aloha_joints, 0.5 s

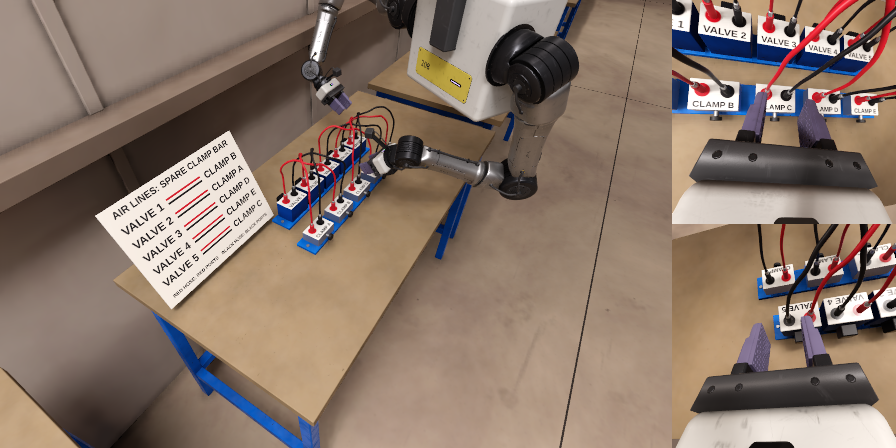R joints 3 95 -63 111 -45 60 -142, 139 -425 183, -41 71 -57, 86 50 1, 40. L joints -25 -2 -40 126 14 -67 146, 219 -98 160, 26 -73 -64, -91 -40 9, 40. Torso joints 549. Base. Camera 772 719 885, -33 -62 -71, -89 46 1
[-0.428, -0.027, -0.694, 2.193, 0.252, -1.162, 2.548, 0.43, 0.046, 1.660, -1.102, 1.938, -0.777, 1.052, -2.477, 0.43, 0.549, 0.000, 0.000, 0.000]

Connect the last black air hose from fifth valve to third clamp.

[-0.619, -0.075, -0.787, 2.279, -0.087, -1.089, 2.613, 0.43, 0.060, 1.760, -1.096, 2.016, -0.804, 0.968, -2.439, 0.43, 0.549, 0.000, 0.000, 0.000]
